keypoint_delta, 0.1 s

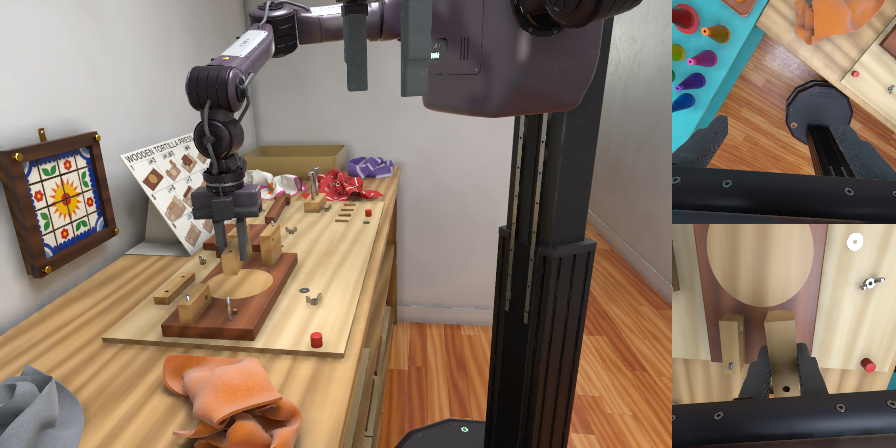R -196 315 784, 0 100 0, 100 0 -1, 23. L 43 17 466, 0 100 0, -35 0 94, 110. Base. Camera 1279, -1 32 95, 100 4 0

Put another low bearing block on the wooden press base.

R498519478523500500475500495 L500500500501501500501500500 B500500500
